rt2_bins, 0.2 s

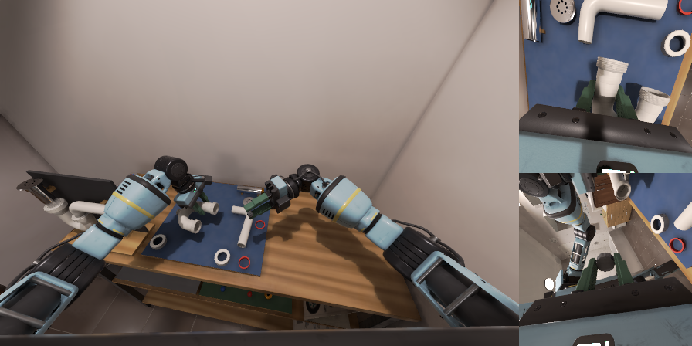R 428 21 1035, -44 87 -22, 9 -20 -98, 31. L 533 203 926, 6 -27 -96, -96 26 -13, 35. Base. Camera 105 -1 1447, 77 -1 -64, -1 -100 0

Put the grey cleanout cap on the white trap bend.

0 136 125 128 134 78 142 254 119 111 135 130 101 64 198 128 128 128
